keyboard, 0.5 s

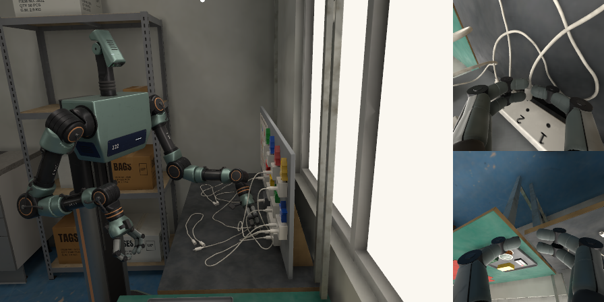R -343 647 999, 34 93 -16, 43 0 90, 22, tips 0 -20 130, 12 19 130, -12 19 131. L 100 693 1256, 26 78 -57, 3 59 81, 4, tips 0 12 131, 12 -8 130, -12 -11 132. Base. Camera 740, -1 27 96, 100 3 0

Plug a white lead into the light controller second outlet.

L> d23 r1 w1 q1 x4
